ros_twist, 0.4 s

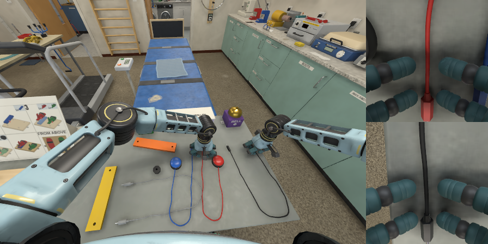R 457 -366 -6, 0 0 -100, -24 97 0, 17, tips 19 -17 109, 19 17 109, -19 17 109, -19 -17 109. L 427 -90 -4, -6 -5 -100, 5 100 -5, 18, tips 19 17 109, 19 -17 109, -19 -17 109, -19 17 109. Base. Camera 132 0 589, 66 2 -75, 3 -100 0

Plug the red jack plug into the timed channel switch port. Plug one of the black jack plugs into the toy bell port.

right_twist: {linear: {x: 0.001, y: 0.000, z: -0.001}, angular: {x: 0.00, y: 0.00, z: 0.00}}
right_gripper: {position: 0.013}
right_thumb: {thumb_x: 0.000, thumb_y: 0.011, thumb_z: 0.002}
right_index: {index_x: 0.000, index_y: -0.011, index_z: 0.001}
right_middle: {middle_x: 0.000, middle_y: -0.013, middle_z: 0.002}
right_ring: {ring_x: 0.000, ring_y: 0.011, ring_z: 0.002}
left_twist: {linear: {x: -0.001, y: 0.001, z: -0.001}, angular: {x: 0.00, y: 0.00, z: 0.00}}
left_gripper: {position: 0.013}
left_thumb: {thumb_x: 0.000, thumb_y: -0.013, thumb_z: 0.000}
left_index: {index_x: 0.000, index_y: 0.015, index_z: 0.000}
left_middle: {middle_x: 0.000, middle_y: 0.012, middle_z: 0.000}
left_ring: {ring_x: 0.000, ring_y: -0.011, ring_z: 0.000}
cmd_vel: {linear: {x: 0.000, y: 0.000}, angular: {z: 0.000}}
